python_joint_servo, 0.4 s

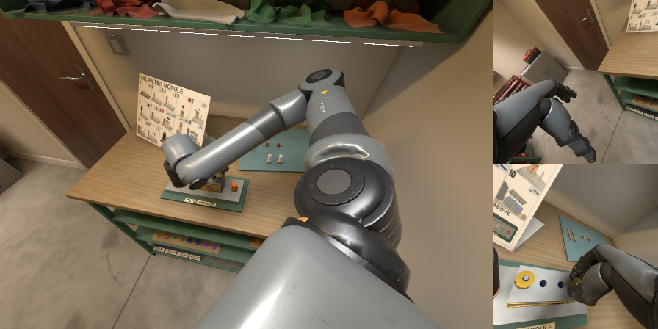R joints 61 77 -82 131 59 -105 157, 461 -295 117, 0 0 -100, 6 -100 0, 14, tips 16 31 123, 24 57 122, 6 66 125, -13 42 57. L joints 20 47 -7 128 39 -97 36, 545 272 253, 0 0 -100, -100 0 0, 96, tips 17 13 122, 29 -106 123, 6 -107 125, -18 -107 121. Torso joints 730. Base. Head -48 48. Camera 106 -58 623, 45 -50 -74, -74 -67 0
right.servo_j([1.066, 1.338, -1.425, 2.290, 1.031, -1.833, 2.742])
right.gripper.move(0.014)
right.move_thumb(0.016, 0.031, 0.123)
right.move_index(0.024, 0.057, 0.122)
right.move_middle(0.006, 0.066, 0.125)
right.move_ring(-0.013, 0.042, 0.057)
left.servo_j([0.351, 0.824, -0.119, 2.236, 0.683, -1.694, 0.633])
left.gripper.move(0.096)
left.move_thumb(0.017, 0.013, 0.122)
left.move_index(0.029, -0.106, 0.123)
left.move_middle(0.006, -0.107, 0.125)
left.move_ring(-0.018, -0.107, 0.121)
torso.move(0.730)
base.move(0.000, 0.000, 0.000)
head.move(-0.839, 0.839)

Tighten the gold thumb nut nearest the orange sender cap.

right.servo_j([1.030, 1.453, -1.479, 2.399, 0.803, -1.671, 2.466])
right.gripper.move(0.021)
right.move_thumb(0.016, 0.028, 0.122)
right.move_index(0.025, 0.062, 0.123)
right.move_middle(0.006, 0.070, 0.125)
right.move_ring(-0.013, 0.041, 0.057)
left.servo_j([0.347, 0.825, -0.114, 2.241, 0.684, -1.696, 0.633])
base.move(0.000, 0.000, -0.002)
